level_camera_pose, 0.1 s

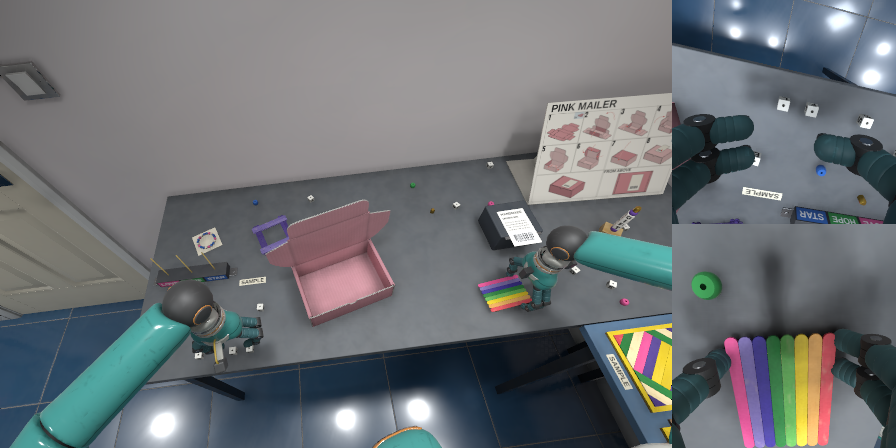R 441 827 341, 1 100 0, 23 0 -97, 72, tips 0 -47 145, 12 42 146, -12 42 146. L -251 708 182, 0 100 0, -96 0 -28, 38, tips 0 28 130, 12 -27 130, -12 -27 131. Base. Camera 848, -4 83 56, 100 5 0
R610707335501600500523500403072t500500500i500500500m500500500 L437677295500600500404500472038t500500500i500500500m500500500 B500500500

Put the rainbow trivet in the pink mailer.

R610697335501600501523500403057t500523497i500483498m500479497 Lt500499499
